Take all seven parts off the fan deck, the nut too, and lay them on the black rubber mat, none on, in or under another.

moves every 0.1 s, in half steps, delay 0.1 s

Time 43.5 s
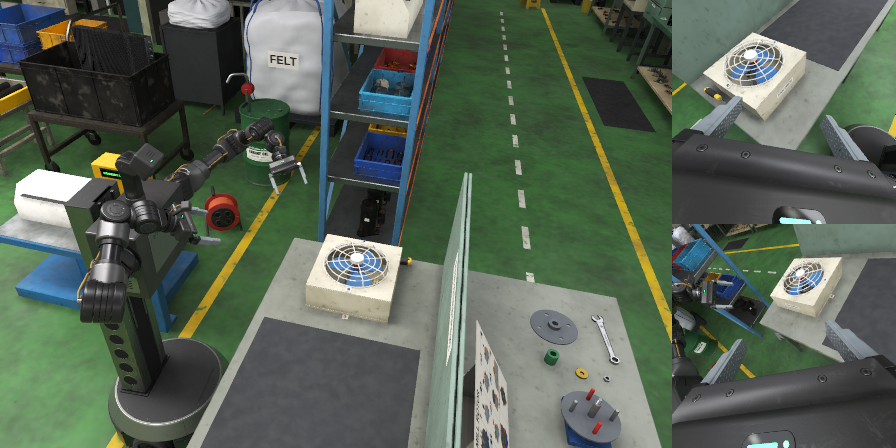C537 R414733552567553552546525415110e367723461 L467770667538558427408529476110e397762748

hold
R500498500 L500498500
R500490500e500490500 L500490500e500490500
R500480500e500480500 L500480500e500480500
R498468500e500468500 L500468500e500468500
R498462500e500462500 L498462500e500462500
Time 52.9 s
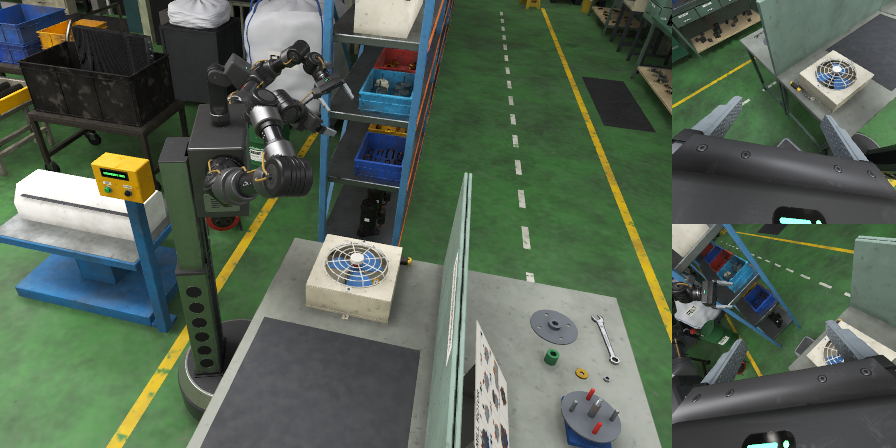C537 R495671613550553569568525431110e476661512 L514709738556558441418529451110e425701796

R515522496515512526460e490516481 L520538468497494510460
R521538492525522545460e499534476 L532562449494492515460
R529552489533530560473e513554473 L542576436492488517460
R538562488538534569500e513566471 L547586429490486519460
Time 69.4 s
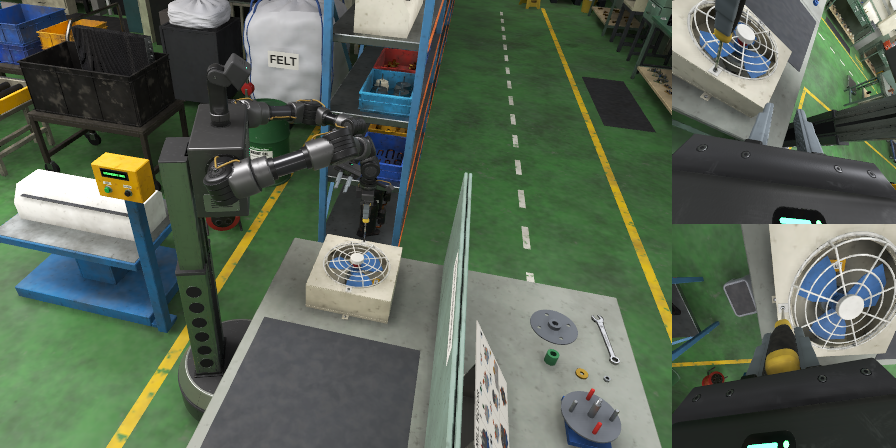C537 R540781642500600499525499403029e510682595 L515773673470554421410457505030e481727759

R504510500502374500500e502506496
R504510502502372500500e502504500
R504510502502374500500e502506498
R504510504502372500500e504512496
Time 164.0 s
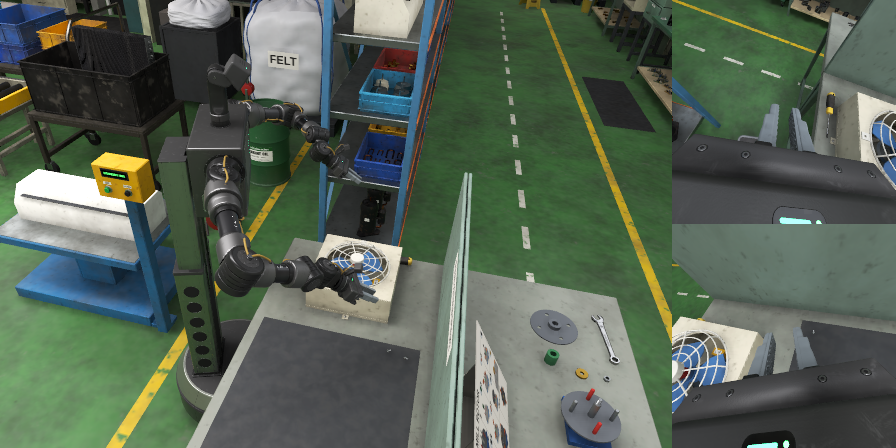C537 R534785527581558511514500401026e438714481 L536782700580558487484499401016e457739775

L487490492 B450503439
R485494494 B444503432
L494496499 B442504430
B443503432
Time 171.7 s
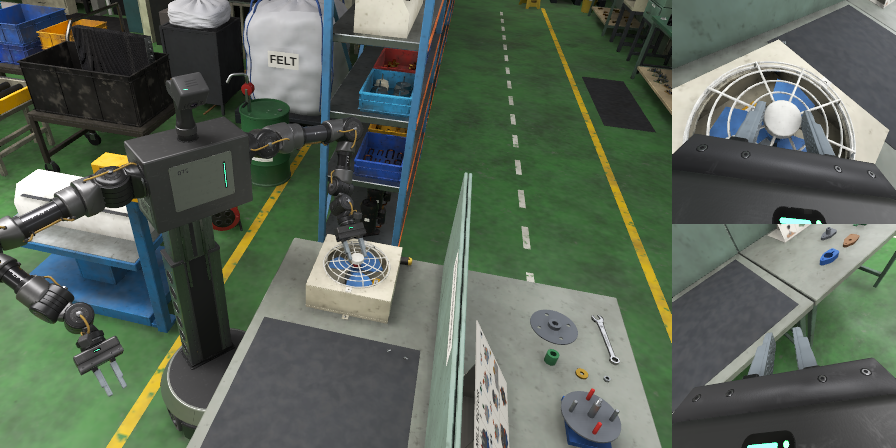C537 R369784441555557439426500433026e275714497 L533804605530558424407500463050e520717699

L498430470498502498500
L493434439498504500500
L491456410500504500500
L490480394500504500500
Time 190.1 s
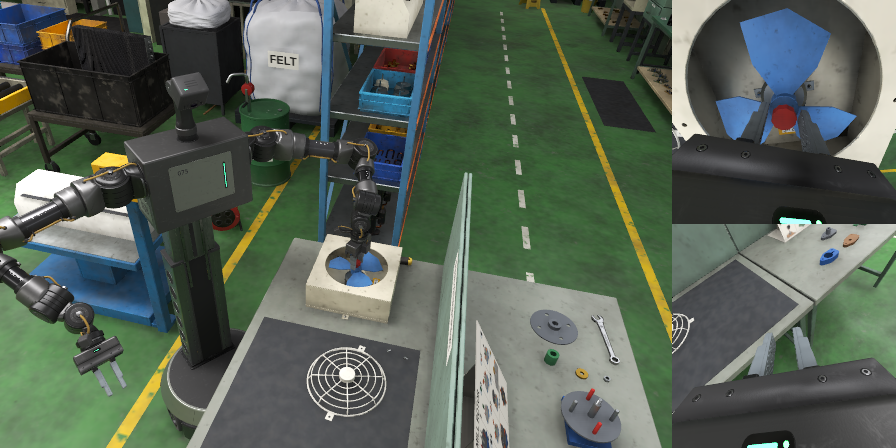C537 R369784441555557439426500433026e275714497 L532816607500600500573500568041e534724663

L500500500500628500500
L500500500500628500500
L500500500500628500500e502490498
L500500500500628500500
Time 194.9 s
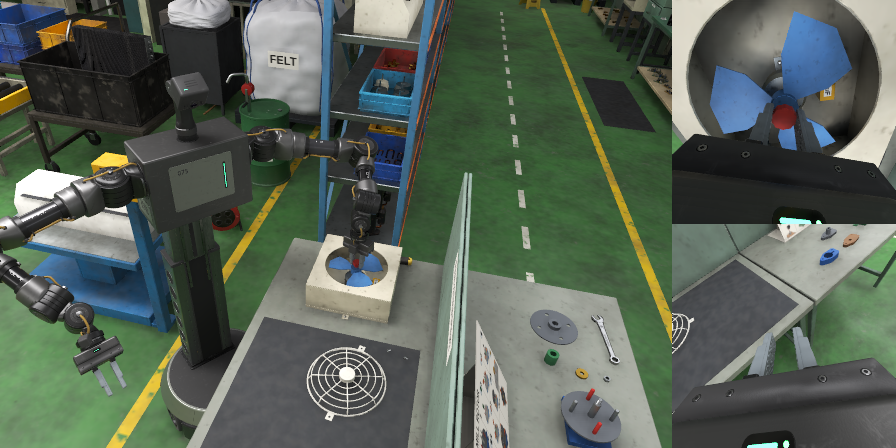C537 R369784441555557439426500433026e275714497 L532816607500600500592500461029e534723663

L500500500500372500500
L500500500500372500500
L500500500500370500500
L500500500500372500500
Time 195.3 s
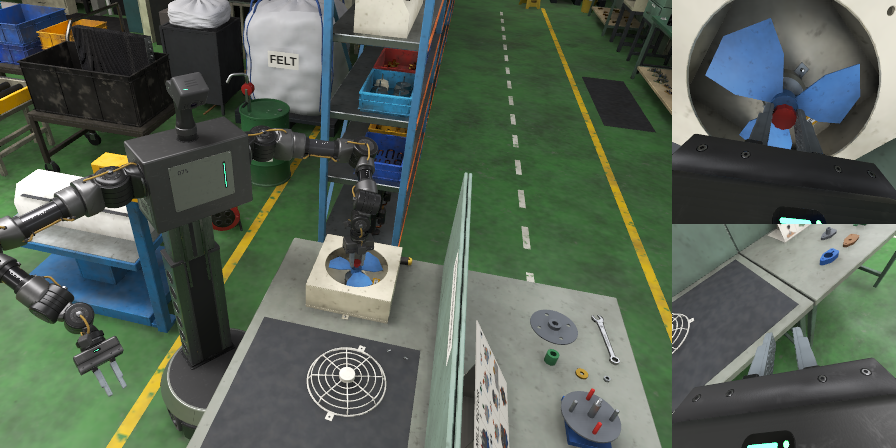C537 R369784441555557439426500433026e275714497 L532816607500600500582500557029e534724663

L500500500500374500500e500502502
L500500500500398500500
L500500500500444500500
hold
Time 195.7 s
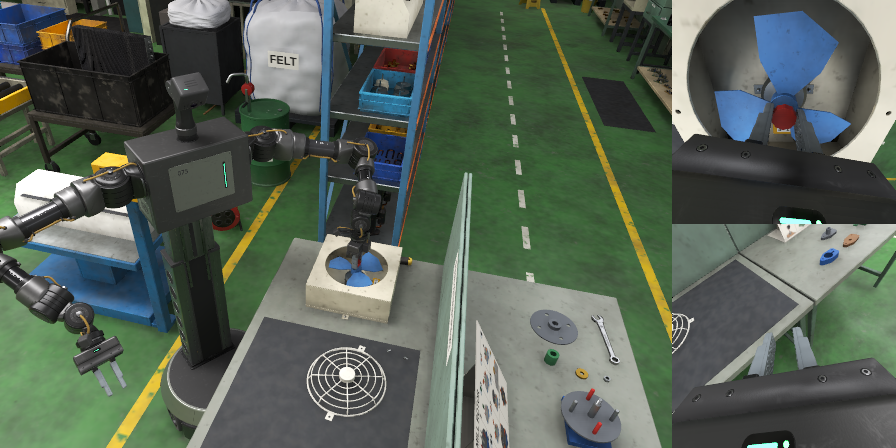C537 R369784441555557439426500433026e275715497 L532815607500600500539500592029e534725663

hold
hold
L500500500500500500513
hold
hold
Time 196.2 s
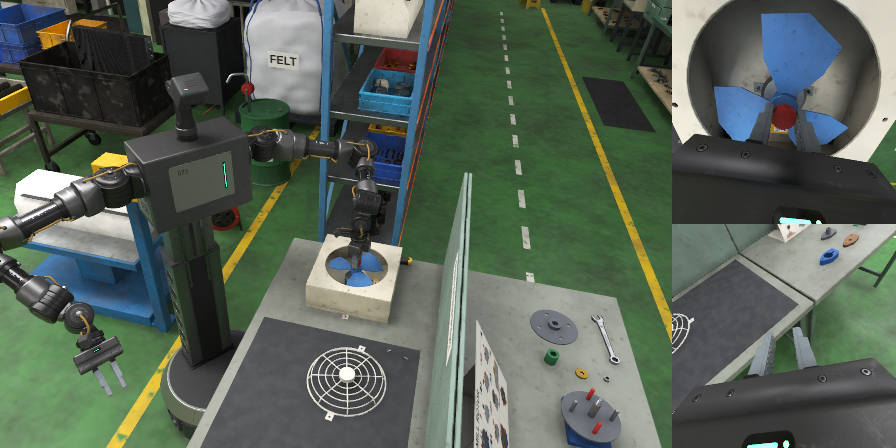C537 R369784441555557439426500433026e275715497 L532815607500600500538500592039e534725663

hold
L500500500500526500500
L500500500500574500500
L500500500500612500500
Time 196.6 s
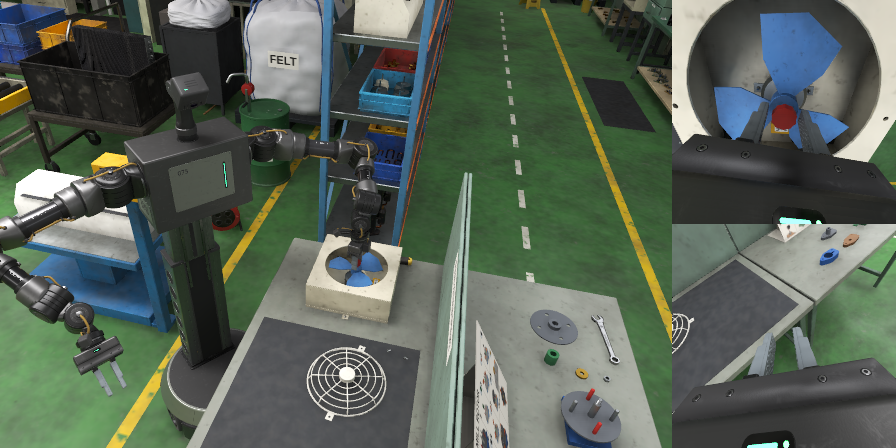C537 R369784441555557439426500433026e275715497 L532816607500600500549500587042e534725663

L500500500500626500500e502490498
L500500500500628500500
L500498500500630500500
L498500502500630500500
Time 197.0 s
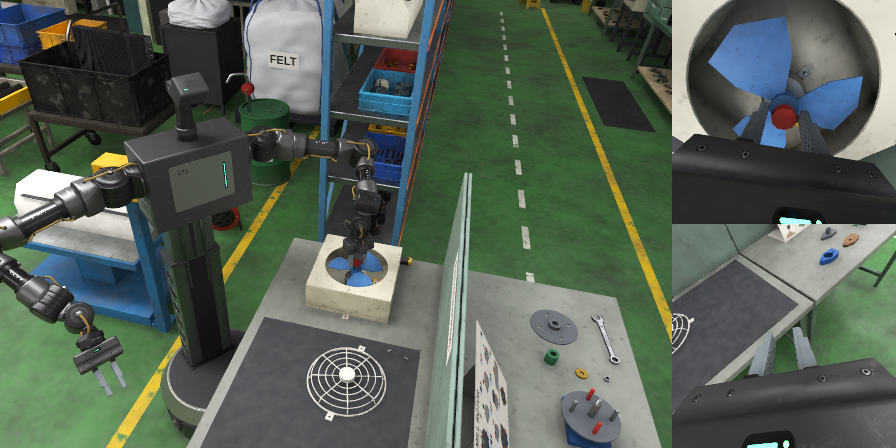C537 R369784441555557439426500433026e275715497 L533816607500600500598500519042e534724663

L500500502500626500500
L500500500500628500500
L500500500500628500500e502488498
L500500500500628500500
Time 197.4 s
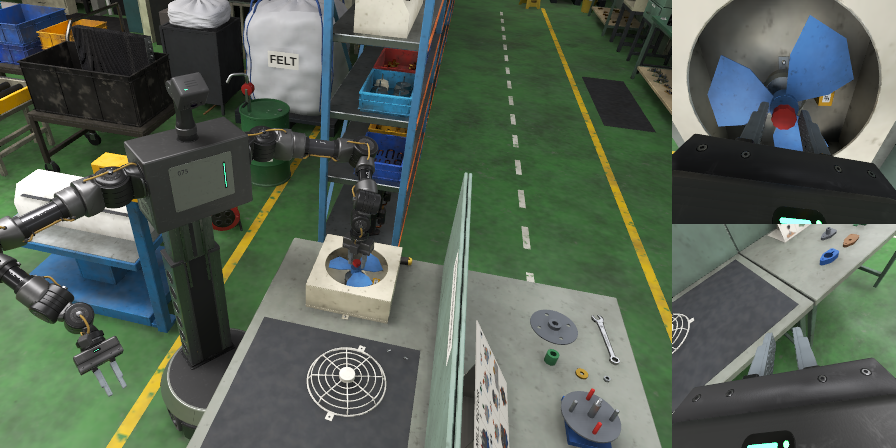C537 R369784441555557439426500433026e275714497 L532816607500600500577500436042e534723662

L500500500500628500500
L500500500500626500500
L500498500500628500500
L500498500500628500500
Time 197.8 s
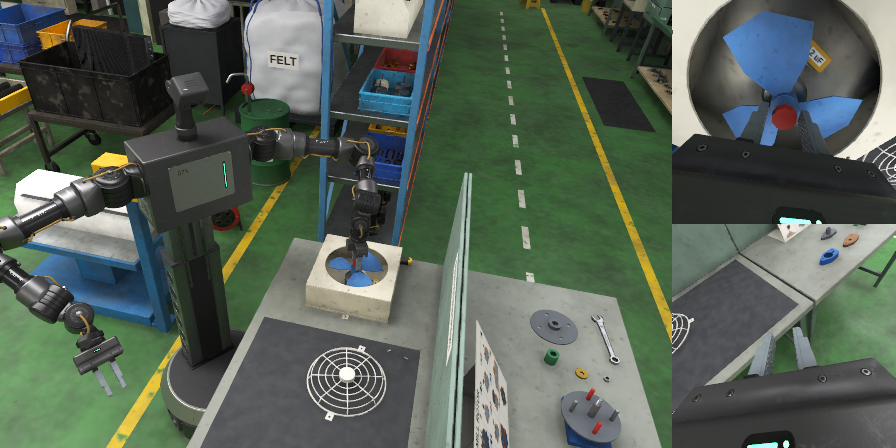C537 R369784441555557439426500433026e275714497 L532815607500600500488500401042e535722662

L500500500500630500500e502488496
L500500500500628500500
L500500500500628500500
L500500500500628500500
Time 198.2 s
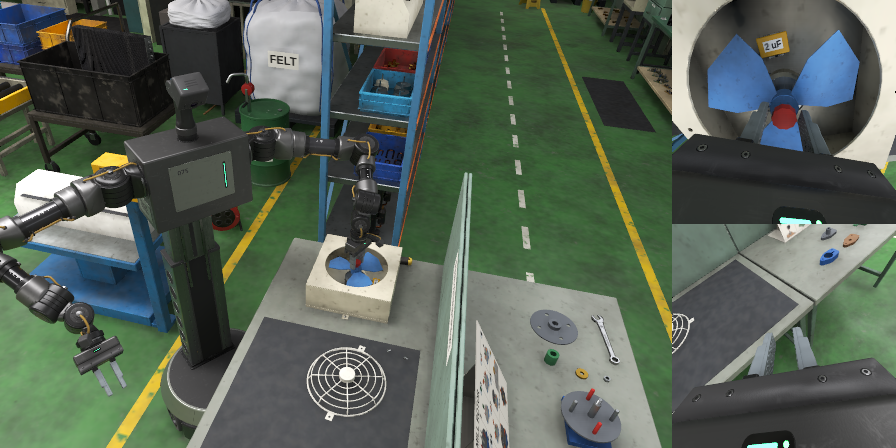C537 R369784441555557439426500433026e275714497 L532815607500600500421500438042e535720661

L500500500498626500500
L500500500498628500500
L500500502500628500500e502488498
L500500500500628500500
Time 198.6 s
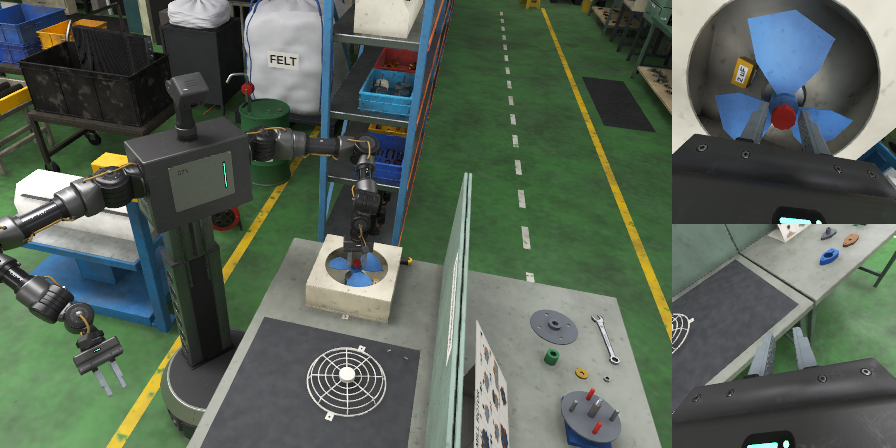C537 R369784441555557439426500433026e275714497 L532816607500600500406500533042e535719661

L500500500500628500500
L500500500500602500500
L500500502500554500500
hold
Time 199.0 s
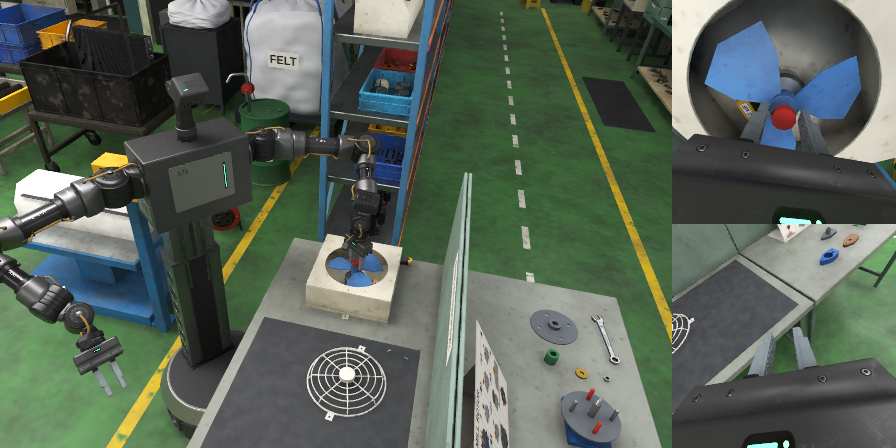C537 R369784441555557439426500433026e275715497 L532816607500600500447500585042e535718661

hold
hold
L500498500500498500460
L500498500500500500460
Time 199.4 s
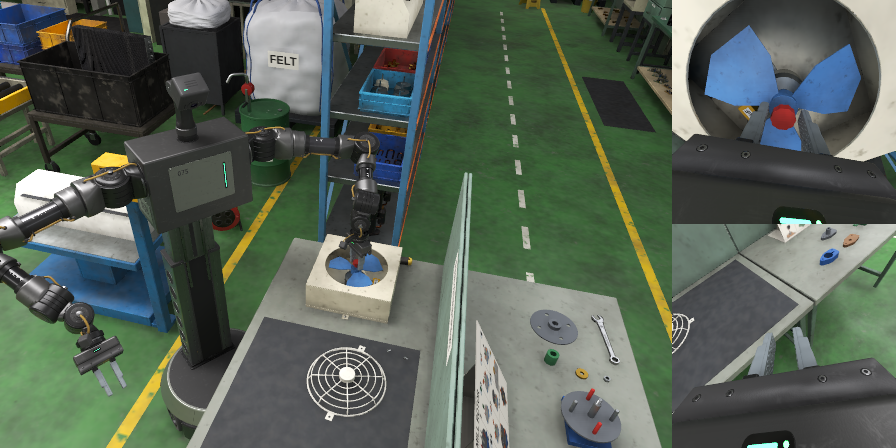C537 R369784441555557439426500433026e275715497 L532816607500600500448500585042e535718661

L500500500500500500460
L500500500502500500469
L500500500500492500500
L500500500500450500500
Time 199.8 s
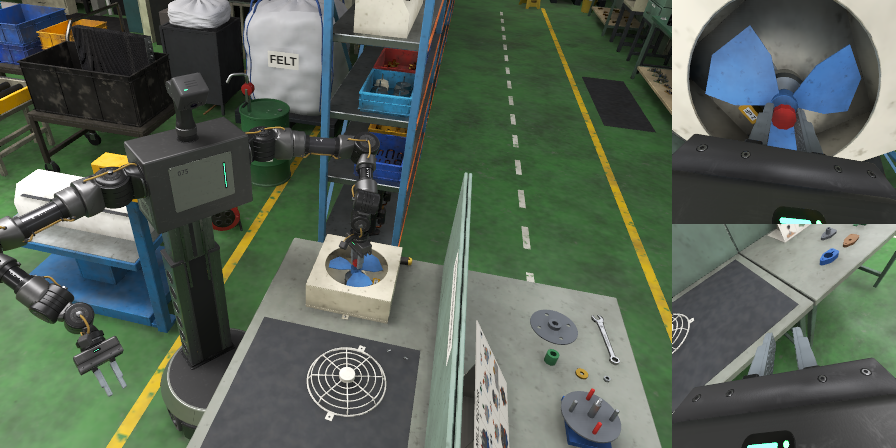C537 R369784441555557439426500433026e275715497 L532815607500600500446500584029e535718661

L500500500500404500500
L500500500500378500500
L500500500500372500500e500500502
L500500500500372500500
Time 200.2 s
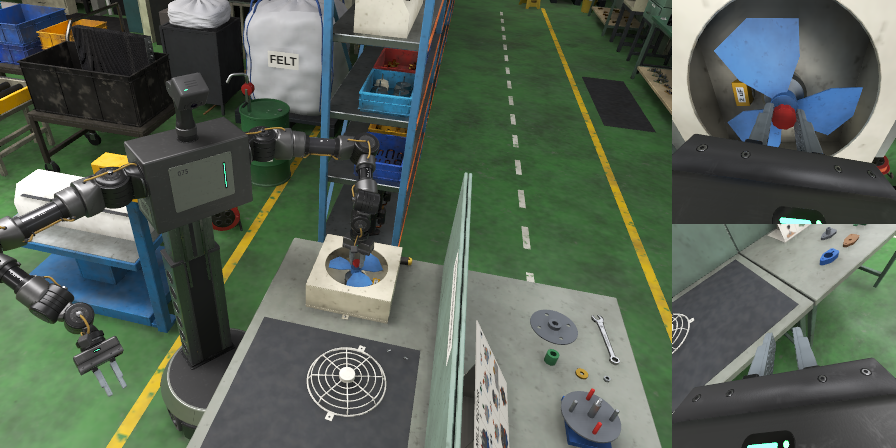C537 R369784441555557439426500433026e275715497 L532815607500600500403500526029e535719661

L500500500500372500500
L500500500500372500500
L500500500500372500500
L500500500500370500500
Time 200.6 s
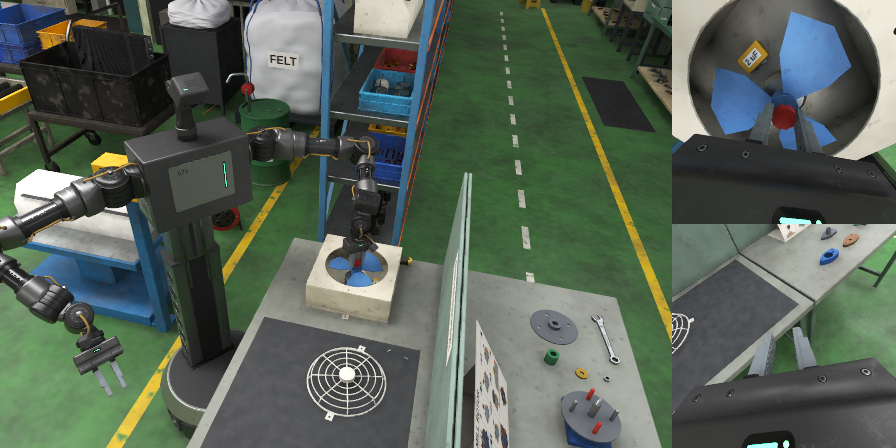C537 R369784441555557439426500433026e275714497 L532815607500600500419500441029e535720662

L500500500500372500500e500502502
L500500500500372500500
L500500500500372500500
L498500500500370500500
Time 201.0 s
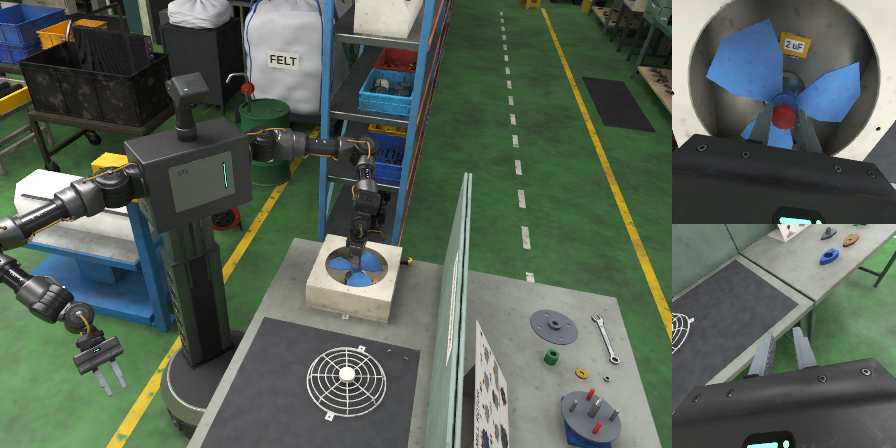C537 R369784441555557439426500433026e275715497 L532815607500600500495500400029e535721662

L498500500500370500500
L500500500500372500500e500500502
L500500500500374500500
L500500500500372500500
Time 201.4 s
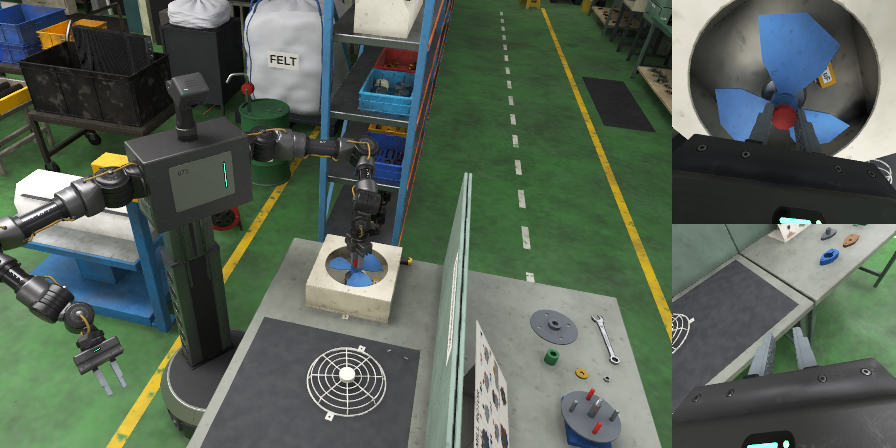C537 R369784441555557439426500433026e275714497 L532815607500600500574500433029e534722662

L500500500500372500500
L500500500500370500500
L500500500500372500500e500500500
L500500500500372500500
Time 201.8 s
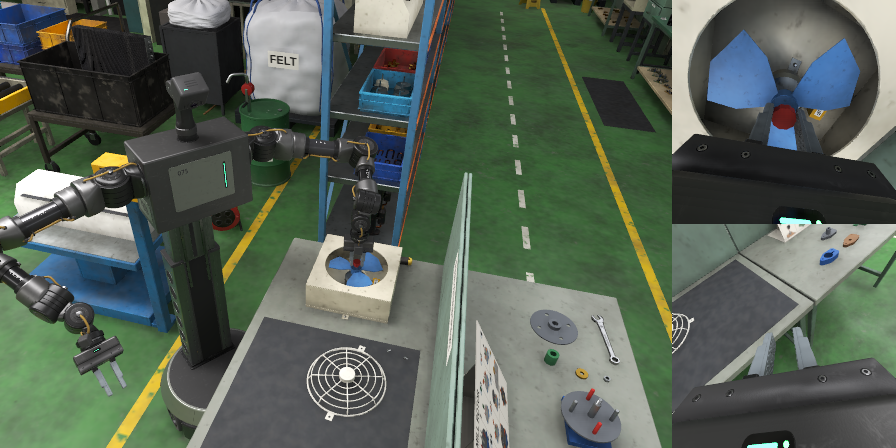C537 R369784441555557439426500433026e275714497 L532815607500600500599500516029e534724663

L500500500500372500500
L500500500500370500500
L500500500500380500500
L500500500500422500500
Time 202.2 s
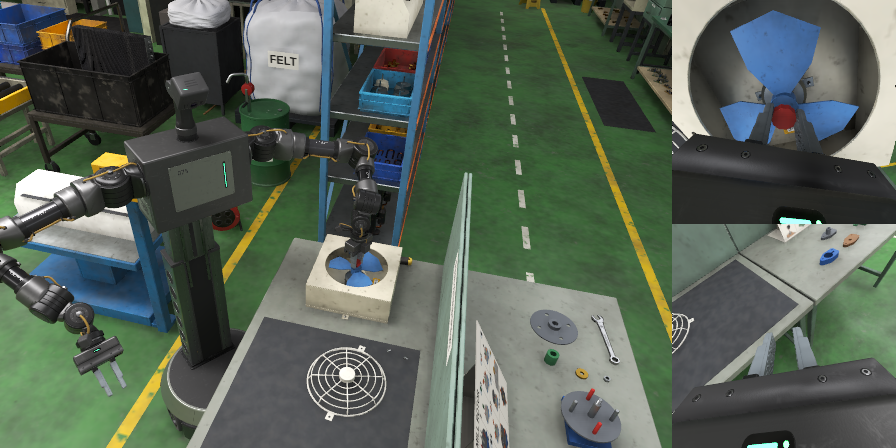C537 R369784441555557439426500433026e275714497 L532815607500600500551500586029e534725663

L500500500500468500500
hold
hold
L500500500500500500512
hold
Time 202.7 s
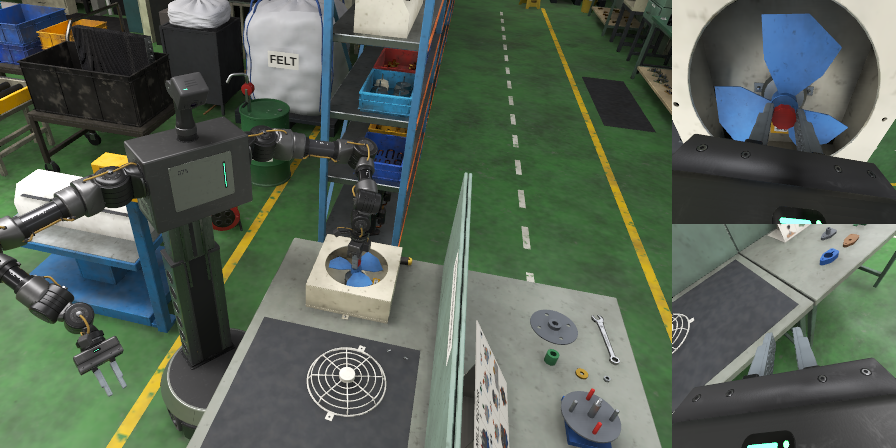C537 R369784441555557439426500433026e275714497 L532815607500600500538500592029e534725663

hold
hold
L500500500500508500500
L500500500500550500500
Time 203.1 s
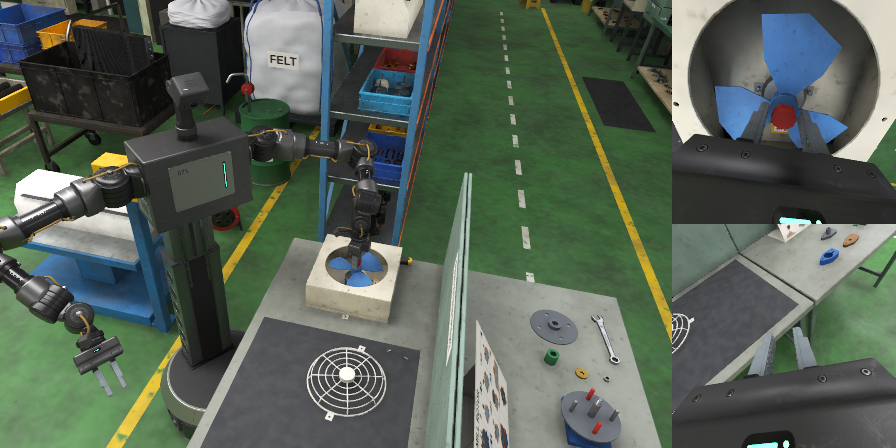C537 R369784441555557439426500433026e275714497 L532815607500600500540500592041e534725663

L500500500500594500500e503490494
L500500500500622500500
L500500500500626500500
L500500500500628500500
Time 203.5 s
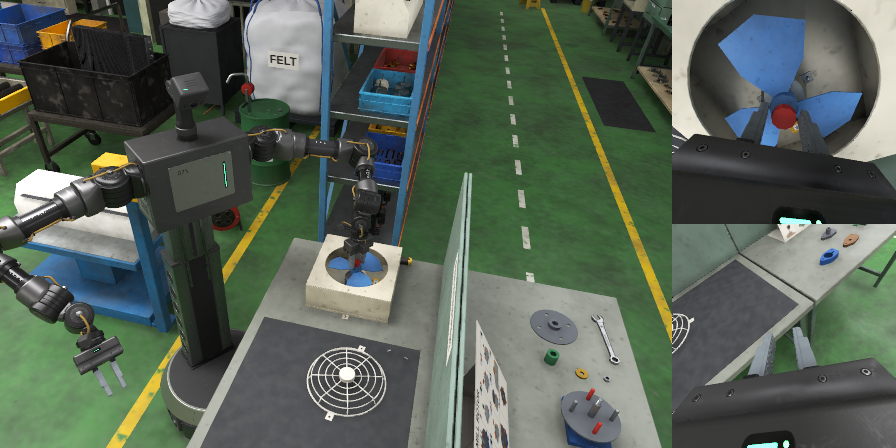C537 R369784441555557439426500433026e275714497 L532815607500600500591500541041e534724663

L500500500500628500500
L500500500500630500500
L500500500500628500500e502490498
L500500500500630500500
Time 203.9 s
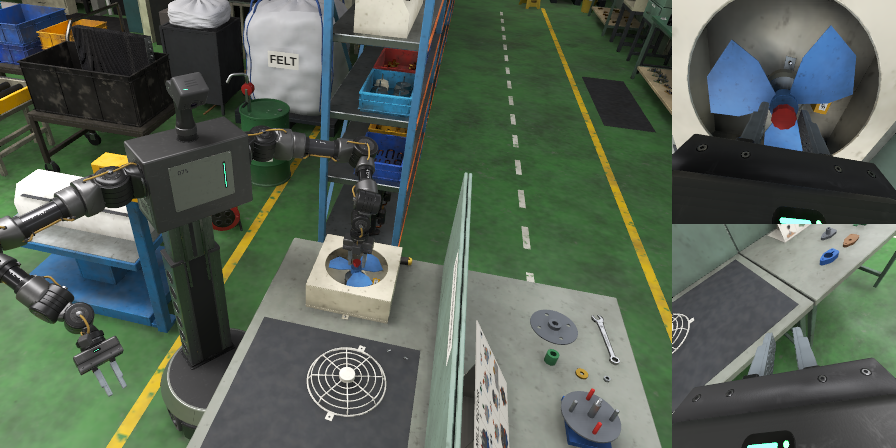C537 R369784441555557439426500433026e275714497 L532815607500600500589500455041e534723662

L500498500500628500500
L498500502500628500500
L500500502500626500500
L500500500500630500500e502490498
